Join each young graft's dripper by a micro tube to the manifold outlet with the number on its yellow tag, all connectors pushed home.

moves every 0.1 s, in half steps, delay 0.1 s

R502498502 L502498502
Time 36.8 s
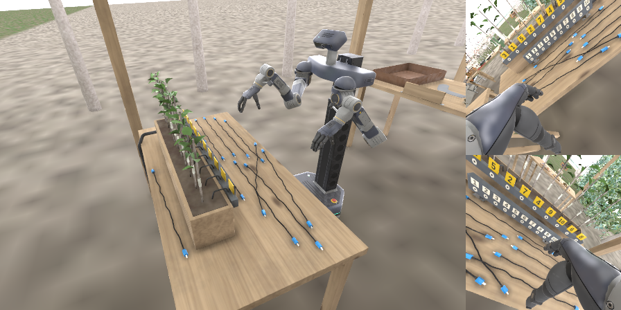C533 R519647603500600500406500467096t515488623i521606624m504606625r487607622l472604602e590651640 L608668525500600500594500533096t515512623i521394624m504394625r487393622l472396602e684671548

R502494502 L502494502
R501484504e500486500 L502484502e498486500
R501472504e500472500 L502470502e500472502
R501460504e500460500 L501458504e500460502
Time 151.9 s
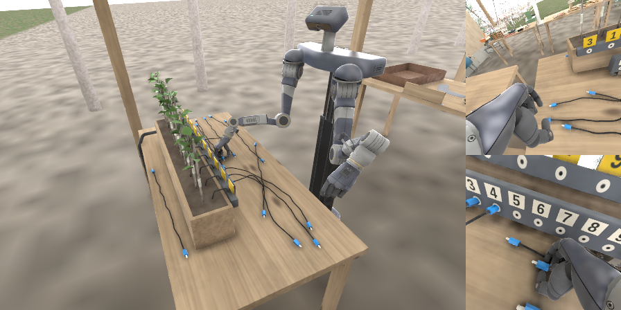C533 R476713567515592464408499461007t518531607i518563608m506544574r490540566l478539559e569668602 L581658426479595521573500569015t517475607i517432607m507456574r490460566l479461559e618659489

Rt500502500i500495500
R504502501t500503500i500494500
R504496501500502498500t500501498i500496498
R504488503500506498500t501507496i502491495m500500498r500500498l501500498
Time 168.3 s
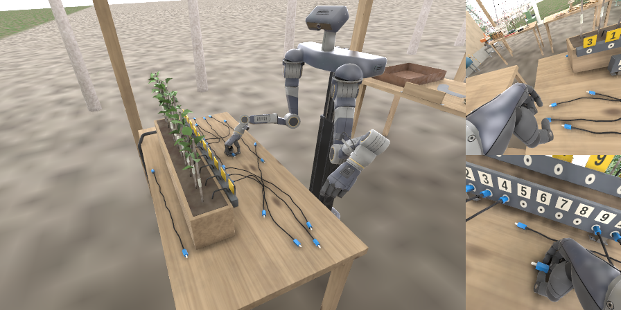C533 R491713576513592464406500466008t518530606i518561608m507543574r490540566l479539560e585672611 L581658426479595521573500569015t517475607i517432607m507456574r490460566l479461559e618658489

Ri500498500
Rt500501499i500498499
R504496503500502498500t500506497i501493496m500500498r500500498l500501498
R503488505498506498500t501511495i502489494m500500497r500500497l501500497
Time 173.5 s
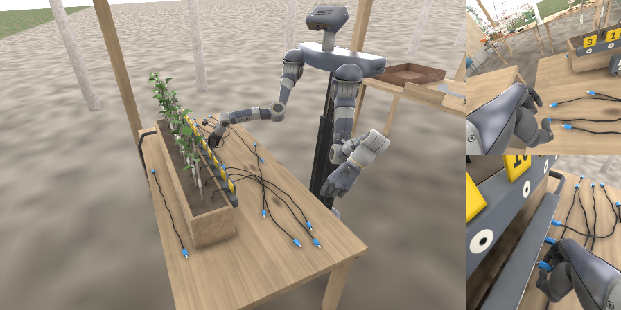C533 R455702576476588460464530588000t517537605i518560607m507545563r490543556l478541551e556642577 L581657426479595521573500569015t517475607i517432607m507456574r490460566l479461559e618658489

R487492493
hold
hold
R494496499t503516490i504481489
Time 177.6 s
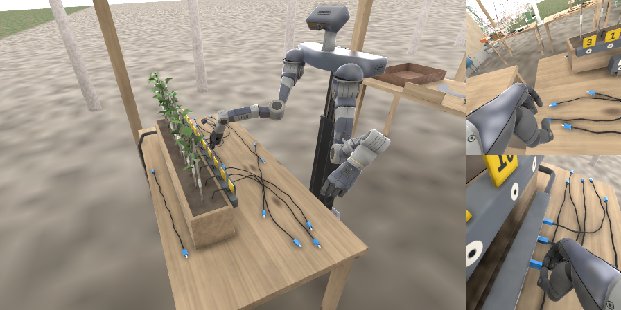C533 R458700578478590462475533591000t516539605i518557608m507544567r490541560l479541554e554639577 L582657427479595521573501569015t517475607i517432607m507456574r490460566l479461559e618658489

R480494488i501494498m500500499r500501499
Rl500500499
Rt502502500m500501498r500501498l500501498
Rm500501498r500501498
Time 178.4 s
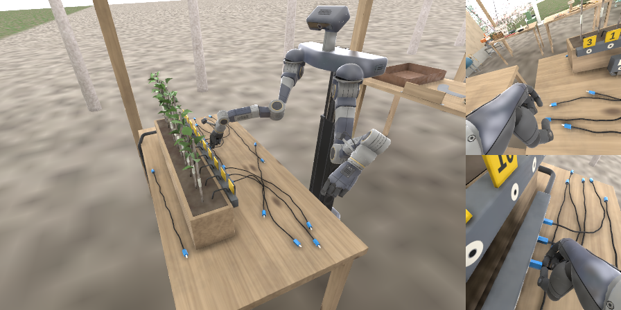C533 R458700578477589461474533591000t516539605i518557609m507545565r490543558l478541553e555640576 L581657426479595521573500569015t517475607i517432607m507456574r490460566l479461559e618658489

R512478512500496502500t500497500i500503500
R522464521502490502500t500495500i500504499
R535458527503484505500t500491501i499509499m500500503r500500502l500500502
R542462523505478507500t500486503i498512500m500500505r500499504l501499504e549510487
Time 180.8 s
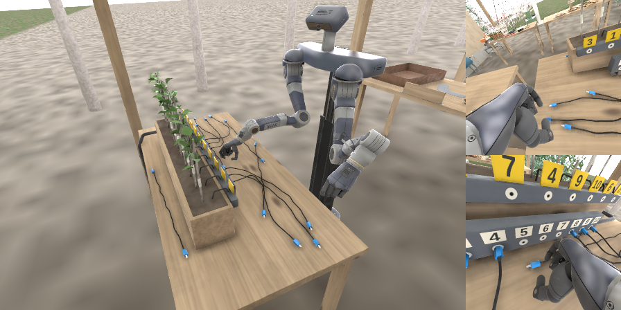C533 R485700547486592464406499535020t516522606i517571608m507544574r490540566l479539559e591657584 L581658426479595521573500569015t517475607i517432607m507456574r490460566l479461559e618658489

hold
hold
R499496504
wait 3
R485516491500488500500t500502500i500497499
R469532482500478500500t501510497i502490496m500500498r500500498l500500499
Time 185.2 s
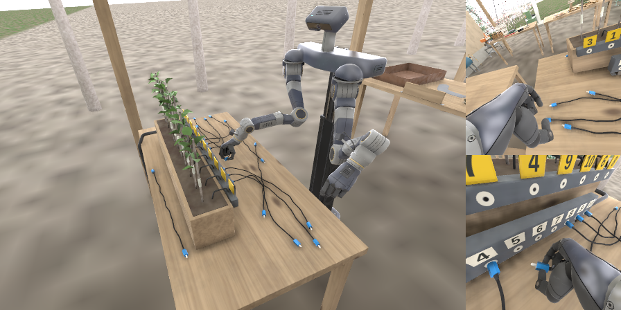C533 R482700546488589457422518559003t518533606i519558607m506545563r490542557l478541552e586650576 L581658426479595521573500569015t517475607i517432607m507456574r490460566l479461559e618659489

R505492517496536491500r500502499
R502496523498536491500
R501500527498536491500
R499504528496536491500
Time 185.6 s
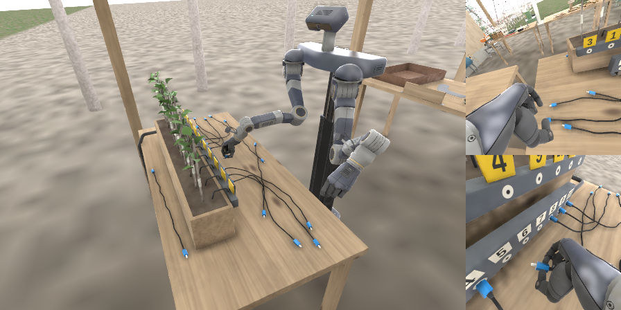C533 R482699551482589459442524578004t518533606i519558607m506545562r490543556l478542551e584646573 L581658426479595521573500569015t517475607i517432607m507456574r490460566l479461559e618659489

R492506523495532493500
R484506517497526493500e467480490
R476506508497518495500e461480490
R472506499498512498500
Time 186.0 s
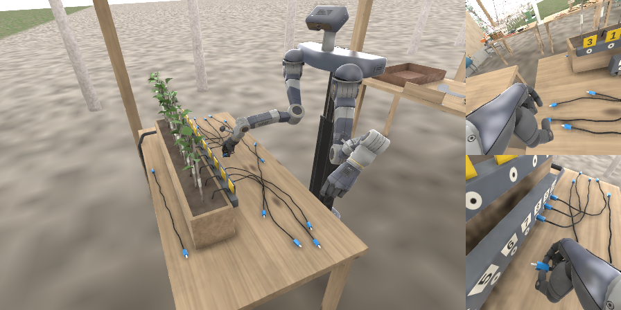C533 R479701554478589460461529587004t518533606i519558607m506545562r490543556l478542551e577643571 L581658426479595521573500569015t517475607i517432607m507456574r490460566l479461559e618658489

R476504495500506498500
R482502497
R490502498
hold
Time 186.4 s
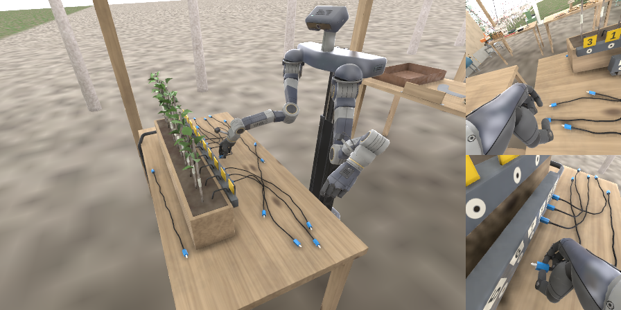C533 R474702553478589461463529588004t518533606i519558607m506545562r490543556l478542551e572641571 L581658426479595521573500569015t517475607i517432607m507456574r490460566l479461559e618659489

R502498502
hold
hold
R491500496495510495500
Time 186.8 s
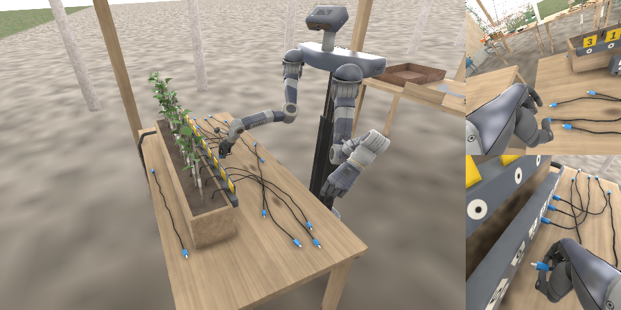C533 R474702552478589461464530588004t518533606i519558607m506545562r490543556l478542551e572641571 L581658426479595521573500569015t517475607i517432607m507456574r490460566l479461559e618659489

R480500490493520493500
R475496491495514495500
R481498494
R486498497
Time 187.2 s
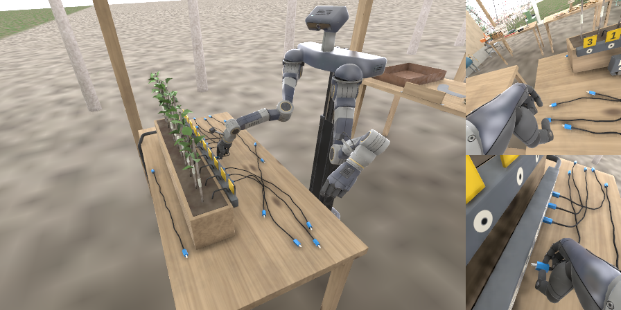C533 R469702550478589460473534590004t518533606i519558607m506545562r490543556l478542551e563638571 L581658426479595521573500569015t517475607i517432607m507456574r490460566l479461559e618659489

R490498498500500500500
R490498498
R491496496
Rt501505498i501493497
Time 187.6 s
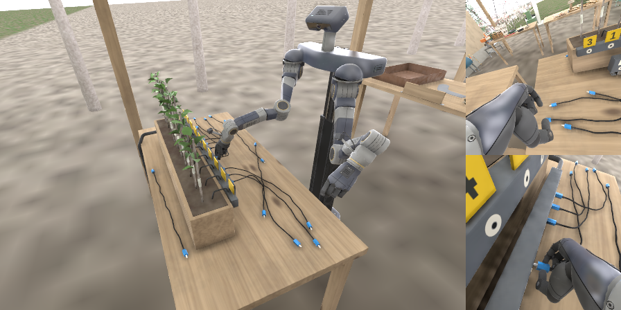C533 R468702549478589460473533590003t516534606i519558607m506545562r490543556l478542551e560637572 L581658426479595521573500569015t517475607i517432607m507456574r490460566l479461559e618659489

R496498499t502506497i501492496
Rt503507496i502491495
Rt503509496i502490495
Rt503513493i503486492m500500501r500500501
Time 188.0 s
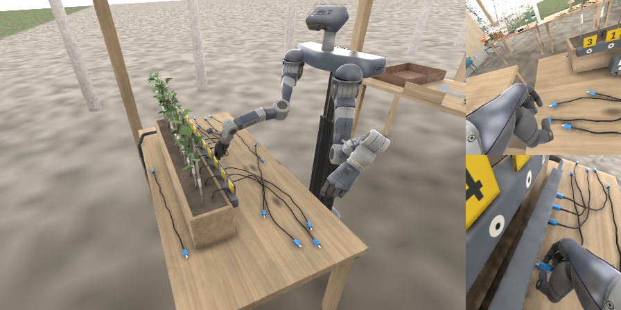C533 R467702549478589460473534590003t517534606i519558607m506545562r490543556l478542551e560637572 L581658426479595521573500569015t517475607i517432607m507456574r490460566l479461559e618658489

Rt504523485i505478483m500499502r500499501l500500501
R496498499t506530478i507473476m500500501
R494498497
R491494494t506530478i507471476r500501499l500500499
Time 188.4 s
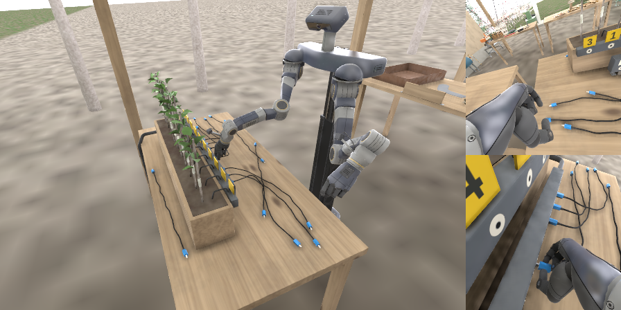C533 R467702549478589460473534590001t516536605i519558606m506545564r490542557l478541552e559636572 L581658426479595521573500569015t517475607i517432607m507456574r490460566l479461559e618658489

R489492494m500500499
R487494493500500502500
R489494496i508469475
R491494496
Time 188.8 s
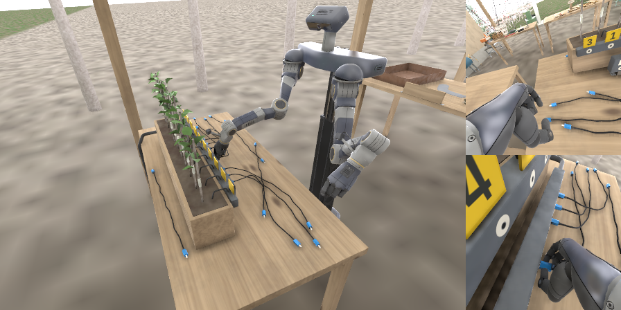C533 R466702548478589461474533591000t514538605i518560607m506545563r490543556l478541551e557636573 L581658426479595521573500569015t517475607i517432607m507456574r490460566l479461559e618658489

hold
R493494497
Rt507521486i506474483
R496496499t502508496i502489496
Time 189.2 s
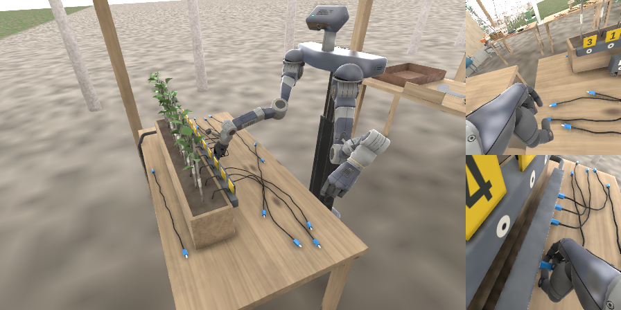C533 R466702548478589461474533591000t514538605i518560607m506545563r490543556l478541551e557636573 L581658426479595521573500569015t517475607i517432607m507456574r490460566l479461559e618658489

R500498502t500499500i500500501
Rt500498500i500502500
R502500500t500498500i500503499
R509500506t500497500i499503499
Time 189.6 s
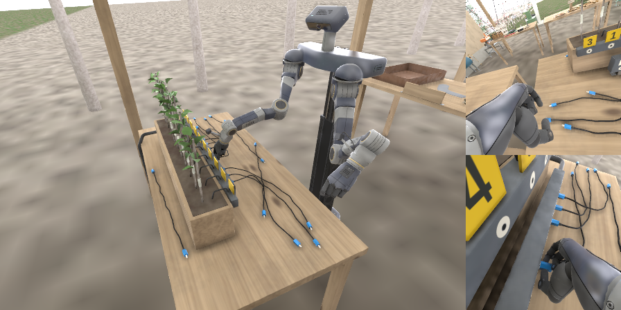C533 R466702548477589460473533590004t514535605i518563607m506545563r490543556l478541551e558636573 L581658426479595521573500569015t517475607i517432607m507456574r490460566l479461559e618658489

R518498512t502493502i499504500m500499505r500498503l501499504
R522496514t502494501m500499506r500499503l501499503
R522496514t503496501i500501501m500500506r500498507l501498506e522502492
R522498512t502499500m500500506r500499504l500499503
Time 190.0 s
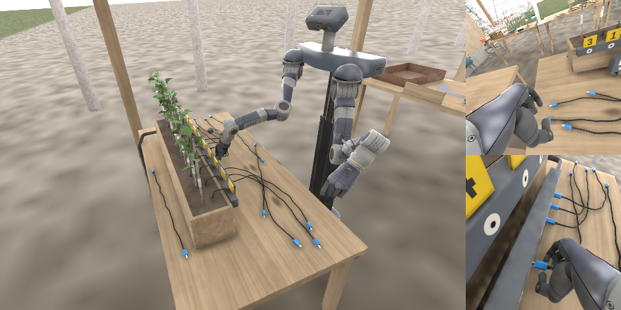C533 R470701551477589460473533590012t516529606i517566608m506544569r490541561l478540555e563638571 L581658426479595521573500569015t517475607i517432607m507456574r490460566l479461559e618659489

R518498512i500499500m500500505l500500503
R511500508m500499504r500500502l500500502
R505500505
Rm500500501r500500502
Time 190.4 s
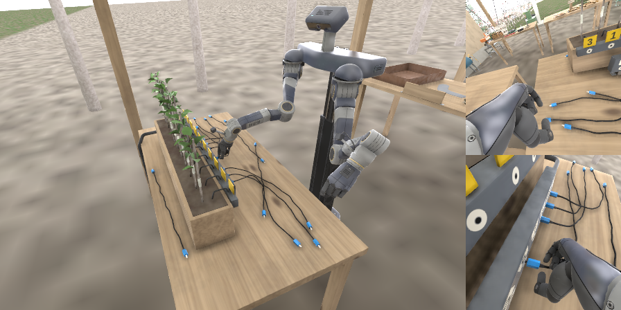C533 R472701552477589460473533590011t517529606i517565608m506543573r490541564l478539558e566638571 L581658426479595521573500569015t517475607i517432607m507456574r490460566l479461559e618659489

Rm500500501r500500502l501500501
Rt500504500i500496500r500499502l501500501
Rt500505500i500495500
Rl500500501
Ri500495500
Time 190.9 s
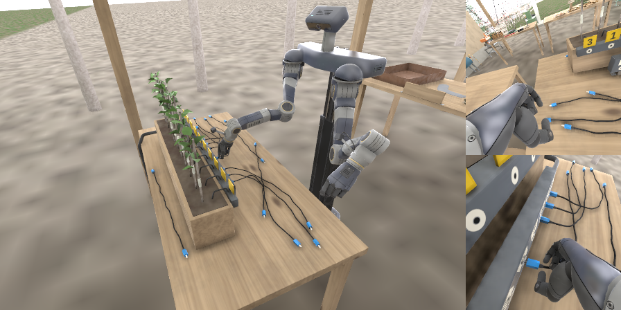C533 R472701552477589460473533590006t517532606i518562608m506543574r490540566l479539559e567638571 L581658426479595521573500569015t517475607i517432607m507456574r490460566l479461559e618659489

Ri500495500
Rt500501500
Rt500502500i500498500
Rt500503500
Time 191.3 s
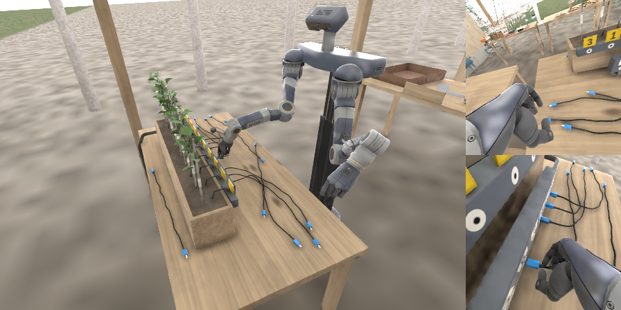C533 R472701552477589460473533590001t517534606i518557608m506543574r490540566l479539560e566638571 L581658426479595521573500569015t517475607i517432607m507456574r490460566l479461559e618659489

Rt501501499i501497498
Rt501507496i502490495m500500498r500501498l500500498
Rt502513492i503485491m500500497r500500497
R498498500m500500497l501500497
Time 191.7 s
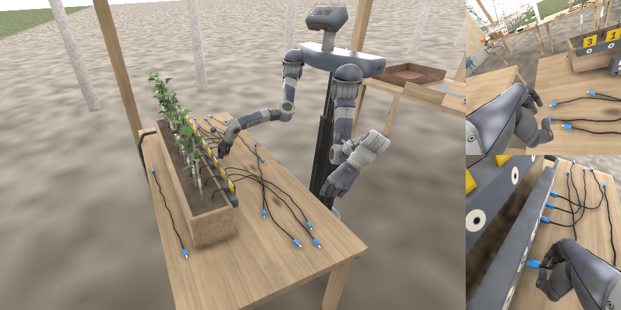C533 R472701552477589460473533590000t518537605i519554607m506543573r490540565l479539559e567638571 L581658426479595521573500569015t517475607i517432607m507456574r490460566l479461559e618659489

R494498499t501509495i502491495m500500497r500500497
R491496496t501507497i501492497m500500497r500500497l501501498
R487494495t501506498i501494498m500500497l501500498
R483492493t501504498i501495498m500500497r500500497l500500498
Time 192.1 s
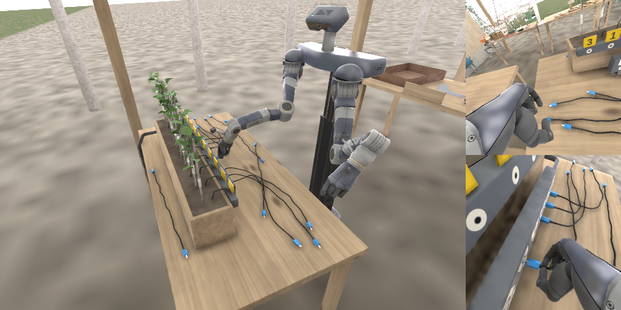C533 R472701551478589461473533590000t516537605i519554607m506543569r490540561l479540556e565638571 L581657426479595521573500569015t517475607i517432607m507456574r490460566l479461559e618659489

R479490492t502503499i501496498m500500497l500500498
R478490490t502502500i500496499m500500497r500500497l500500498
R474488489i501497499m500501498r499501499l500501498
R474490487t501501500m500501500r499502500l500501500
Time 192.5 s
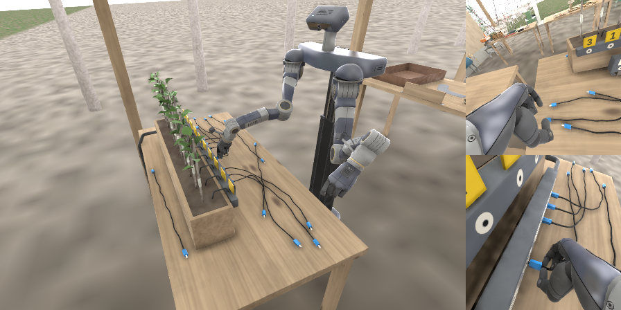C533 R471701550478590461474533591000t516537606i519555608m507543566r491540558l479540553e562637571 L582657427479595521573501569015t517475607i517432607m507456574r490460566l479461559e618659489

R478494490t501500500i501496499m500500502r499501501
Rm500500503r500500502l500500502
Rt501499501m500500503r500500503l500499502
Ri500496499m500500503r500500503l501499502
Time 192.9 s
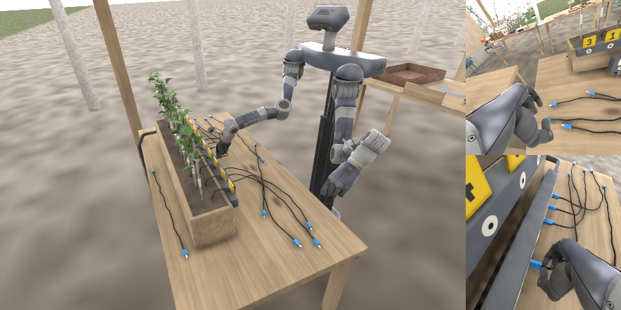C533 R470700550478589461474533591000t516538605i518557609m507544567r490541560l478541554e561636571 L582657427479595521573501569015t517475607i517432607m507456574r490460566l479461559e618658489

Rt501498501m500500503l501499502
Rr500500502
Rl500500501
Rm500500501l500500501
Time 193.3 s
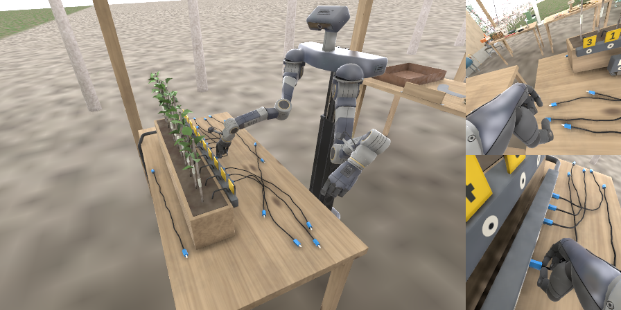C533 R470700550478589461474533591000t516538605i518557609m507544570r490541563l479540556e561636571 L582657427479595521573501569015t517475607i517432607m507456574r490460566l479461559e618658489

Ri501496499
Rm500500501
R487496493t501497501i500498499r500500501
R498498502t501493502i500504500m500500502r500500502l500500501
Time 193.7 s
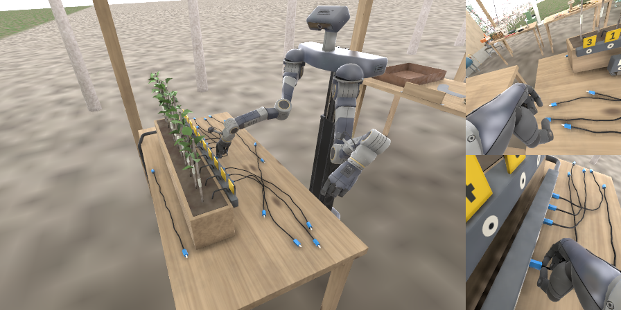C533 R470700550478589461474533591000t516538605i518557609m507544571r490541563l479540557e562637571 L582657427479595521573501569015t517475607i517432607m507456574r490460566l479461559e618658489

R507490507t501489501i499510499l500500502
R511476514500496500500t501489502i499511499m500500502r500500502
R519466520502490502500t500492501m500500502r500499501
R524464521501482504500t500497500e539500489
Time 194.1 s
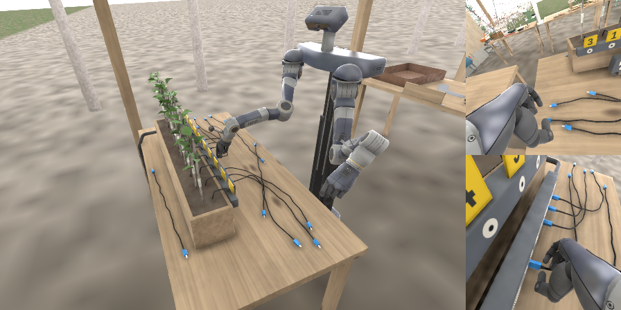C533 R471696552478589460470533589014t517526607i517568608m507543574r490541566l478540559e567638570 L580658426480595522573500569015t517475607i517432607m507456574r490460566l479461559e618659489

R527470519501476504500
R525478517499470506500
R525482517501468506500
R528482516501466506500
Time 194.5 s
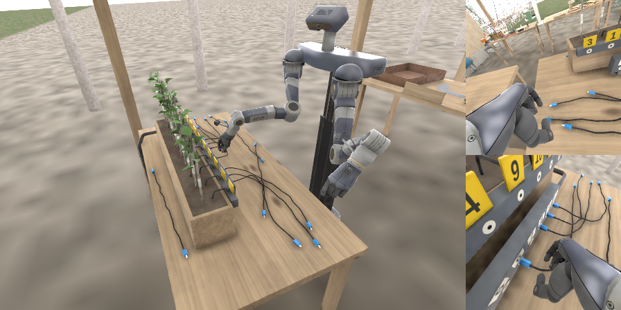C533 R476691555482588456453531582016t517525607i517568608m507544574r490540566l478540559e578640569 L581658426479595521573500569015t517475607i517432607m507456574r490460566l479461559e618659489

R531486516501464506500
R533488517500464508500
R534492513500466508500
R537496511501466506500e536520515
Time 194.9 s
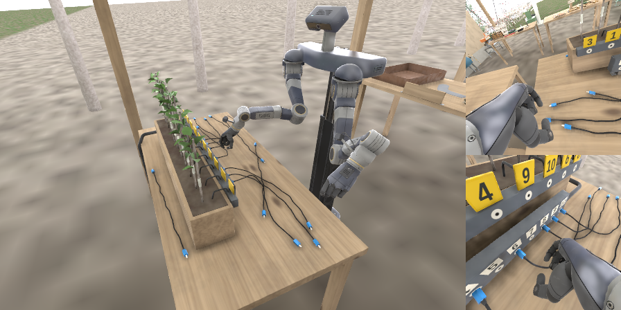C533 R483688558489588453431527567016t517525607i517568608m507544574r490540566l478540559e587645572 L581658426479595521573500569015t517475607i517432607m507456574r490460566l479461559e618659489

R539500510501464506500e535522519
R539502508500464508500
R539504508500464508500
R541504510501466506500
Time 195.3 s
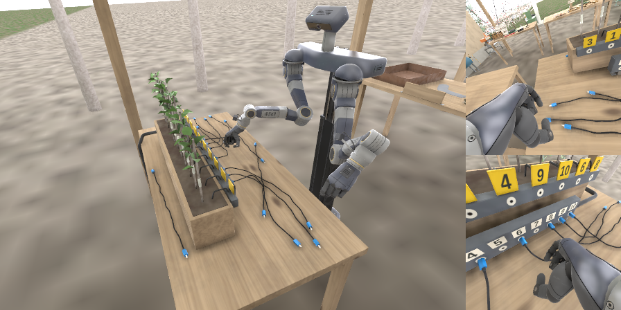C533 R492688559497588452414522546016t517525607i517569608m507544574r490540566l478540559e595651578 L581658426479595521573500569015t517475607i517432607m507456574r490460566l479461559e618659489

R541502510501466506500
R539502508501464506500
R539504508501464506500
R541504508501466506500
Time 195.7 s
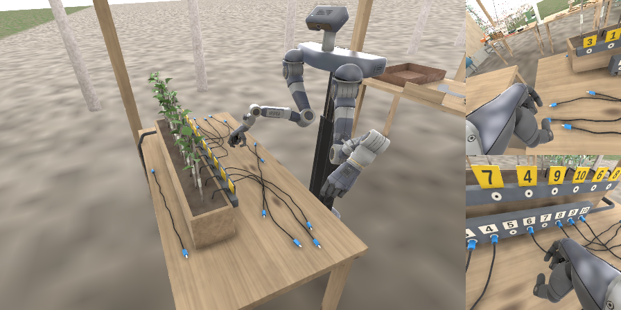C533 R502689561506588454403517518016t517525607i517569608m507544574r490540566l478540559e600659588 L581658426479595521573500569015t517475607i517432607m507456574r490460566l479461559e618658489

R539502510501466506500
R539502510499464506500e514526545
R541504508499464506500
R541504508501464506500
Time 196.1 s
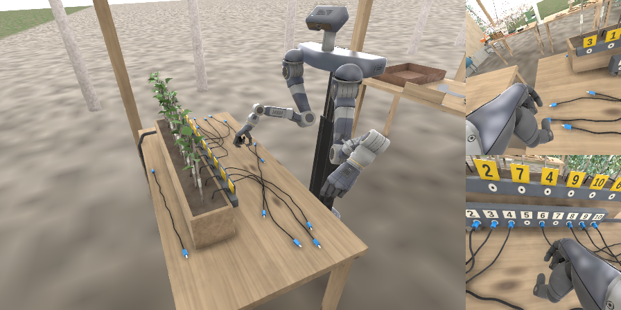C533 R511690562514589457401511492016t517525607i517569608m507544574r490540566l478540559e604665599 L581658426479595521573500569015t517475607i517432607m507456574r490460566l479461559e618658489

R539502508500466508500
R539502508501466506500
R541502508501464506500e508512534
R541504508501464506500e514502513
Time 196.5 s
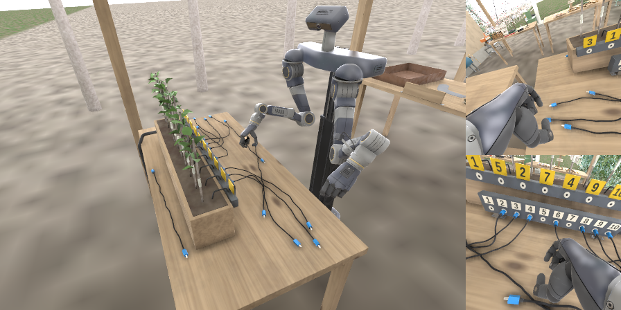C533 R520691563520590462406506466016t517525607i517569608m507544574r490540566l478540559e605669609 L581658426479595521573500569015t517475607i517432607m507456574r490460566l479461559e618658489

R542504506499466506500e516494499
R540504506499466506500e518492493
R537506507501468506500e516490491
R533514508501472506500e515490487
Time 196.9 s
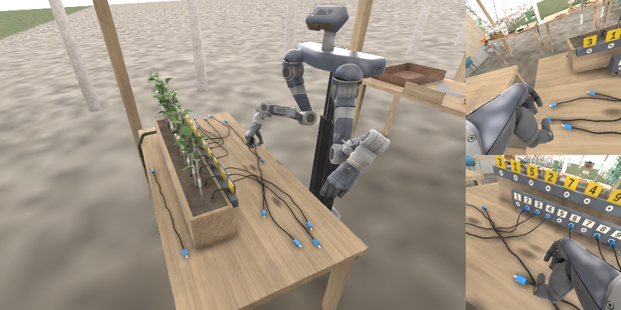C533 R528692564524591467416502446016t517525607i517569608m507544574r490540566l478540559e610667608 L581658426479595521573500569015t517475607i517432607m507456574r490460566l479461559e618658489

R526522505501478504500e516486481
R518530503500484502500e513484476
R509530504500492502500e509484475
R504526503e506488479
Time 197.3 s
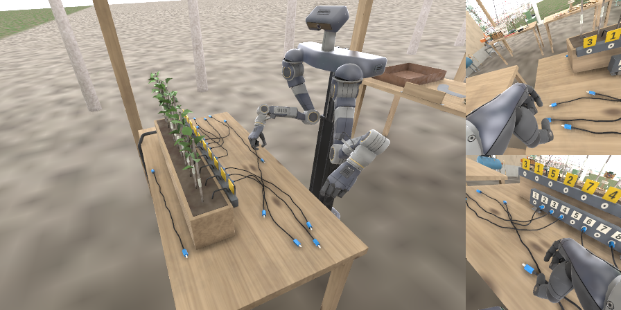C533 R533698565525592471425499433016t517525607i517569608m507544574r490540566l478540559e613664603 L581658426479595521573500569015t517475607i517432607m507456574r490460566l479461559e618658489

R502514502e503492486
R501506504
hold
hold
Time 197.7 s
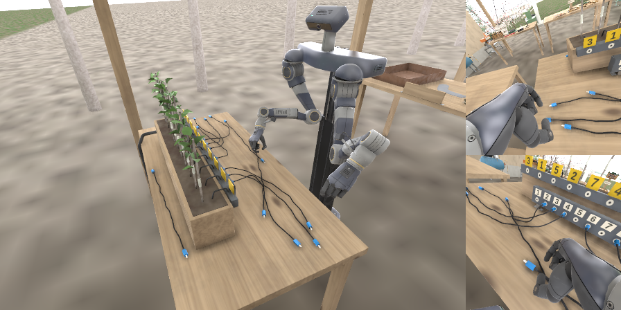C533 R533700565525592471425499434016t517525607i517569608m507544574r490540566l478540559e613663601 L581658426479595521573500569015t517475607i517432607m507456574r490460566l479461559e618658489

R502500498500502500500t500501500i500499500
R505514485500512500500t500503499i500497499e520474469
R510530471500524498500t500509497i501491497m500500497r500501498l501500499e537448444
R510536469500528498500t500504499i500497499m500500499r500501500l501500500e538438442
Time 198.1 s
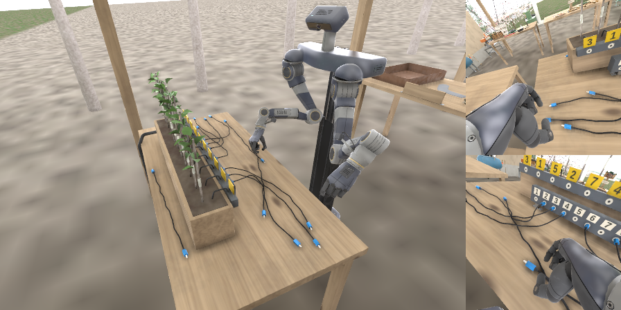C533 R533704562523592469419500441011t517528606i518565607m507544574r490540565l478540559e618657595 L581658426479595521573500569015t517475607i517432607m507456574r490460566l479461559e618659489

R509536475500524500500t501509497i501492497m500500497r500500498l501500498e526440448
R507534485500516502500t500496502i499504502m499500502r500500501l500499501e512454458
R503532494500508502500e500470467
R502526500t500494502e492482478
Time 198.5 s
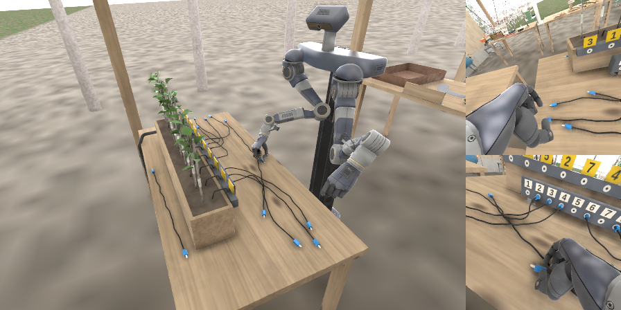C533 R535711557519592466413500451006t518532605i518562606m506543573r490540565l479539559e621647586 L581658426479595521573500569015t517475607i517432607m507456574r490460566l479461559e618659489

R502520502r500500501e492490486
R500510502
R502506502
hold
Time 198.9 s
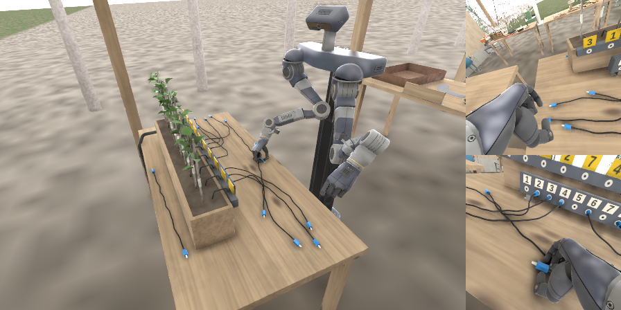C533 R534713557518592466412499452012t518528606i517566607m506543574r490540566l479539560e620646584 L581658426479595521573500569015t517475607i517432607m507456574r490460566l479461559e618658490

hold
hold
R502506502t499499501e506518522
Re512536545
Re512542555
